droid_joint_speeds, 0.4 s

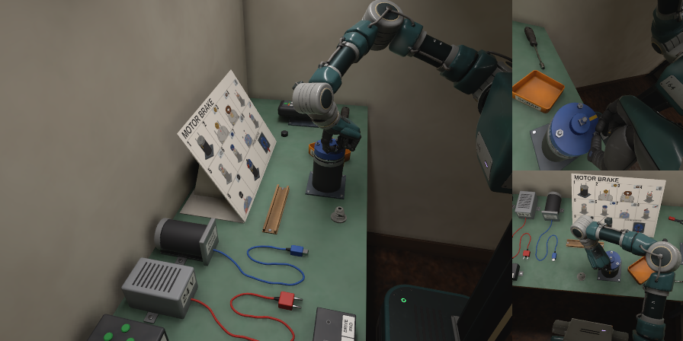R joints 114 9 -115 87 131 -106 -146, 442 -13 144, 6 -7 -100, -80 -60 -1, 1, tips 18 34 106, 19 55 108, 7 45 65, -10 42 57, -21 41 52. Torso joints 616. Base. Camera 422 813 682, 23 -77 -59, -96 -26 -4

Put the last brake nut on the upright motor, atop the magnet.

[-0.04, 0.31, -0.07, -0.12, 0.59, 0.49, 1.29, 0.99, 0.000, 0.000, 0.000, 0.000, 0.000, 0.000, 0.000, 0.000, 0.000, 0.000, 0.000, 0.000, 0.000, 0.000, 0.000, -0.005, 0.000, 0.000, 0.000]
